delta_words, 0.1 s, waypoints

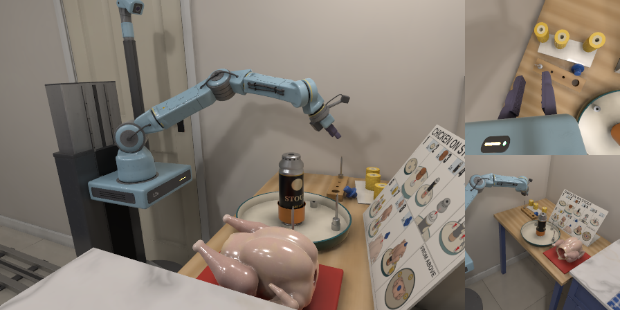R 347 208 968, 63 77 9, 13 0 -99, 29. Base. Camera 401, -1 26 97, 100 5 0

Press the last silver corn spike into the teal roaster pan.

R right 7 down 81 away 11 ccw 3 open 3 B500500500
